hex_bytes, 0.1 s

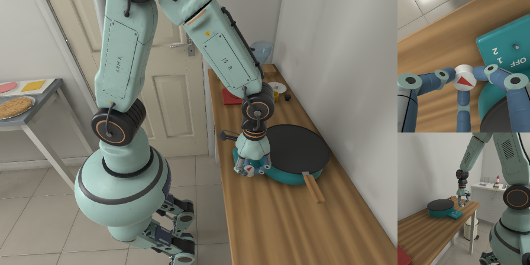R 117 550 427, 0 100 0, 80 0 60, 25, tips 0 -20 146, 19 11 146, -17 10 146. Base. Camera 625, -5 67 74, 100 8 0

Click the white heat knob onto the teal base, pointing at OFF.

8708457FA8047FB8EEED1800800800800800800800800800800800800
